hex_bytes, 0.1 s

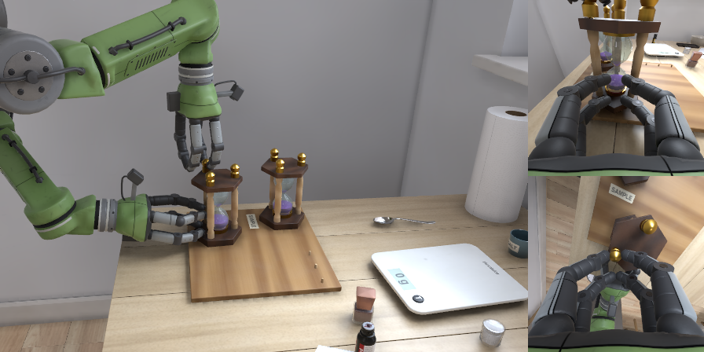R -109 348 836, 0 100 0, 53 0 -85, 14, tips 18 -15 147, 18 15 147, -18 6 147, -18 -7 147. L -110 458 811, 95 17 26, 27 -1 -96, 13, tips 18 15 146, 18 -15 146, -18 -15 146, -18 15 147. Base. Camera 506, 1 41 91, 100 -4 0

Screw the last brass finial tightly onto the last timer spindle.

8017F77FF7FF80087FFFF800800800800800800800800800800800800800800800800800800E398008008008008008008007F6810800800800800800800
